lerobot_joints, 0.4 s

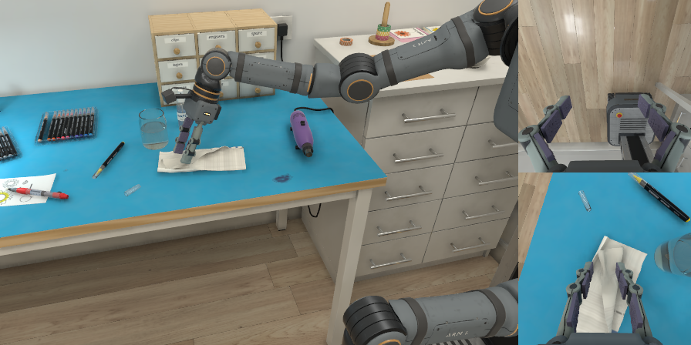R joints 54 22 44 26 -77 -30, 721 -395 793, 42 11 -90, 25 -97 0, 40. L joints 21 0 78 0 -99 0, 532 216 636, 0 0 -100, 0 -100 0, 106. Torso joints 587. Camera 773 518 1367, -21 -79 -58, -97 25 1
{"right_j1.pos": 54.4, "right_j2.pos": 21.6, "right_j3.pos": 44.0, "right_j4.pos": 25.5, "right_j5.pos": -77.5, "right_j6.pos": -30.3, "right_grip.pos": 37, "left_j1.pos": 21.4, "left_j2.pos": 0.0, "left_j3.pos": 78.0, "left_j4.pos": -0.1, "left_j5.pos": -99.3, "left_j6.pos": 0.0, "left_grip.pos": 100, "t1.pos": 586.7}

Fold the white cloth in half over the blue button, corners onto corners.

{"right_j1.pos": 54.3, "right_j2.pos": 21.1, "right_j3.pos": 41.7, "right_j4.pos": 25.5, "right_j5.pos": -74.6, "right_j6.pos": -31.2, "right_grip.pos": 22, "left_j1.pos": 21.4, "left_j2.pos": 0.0, "left_j3.pos": 77.9, "left_j4.pos": -0.1, "left_j5.pos": -99.2, "left_j6.pos": 0.0, "left_grip.pos": 100, "t1.pos": 586.7}
